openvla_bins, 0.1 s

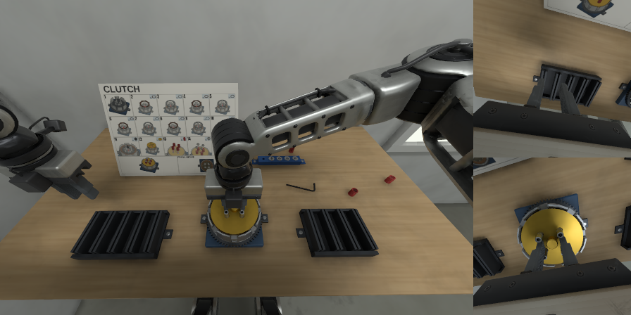R -6 120 396, 0 68 73, 100 -1 1, 30. L -360 84 370, 0 68 73, 100 0 0, 30. Base. Head 0 47. Camera 1310, 0 -68 -73

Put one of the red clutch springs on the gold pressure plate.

128 122 122 128 128 128 70 128 128 128 128 128 128 70 128 128 128 128 128
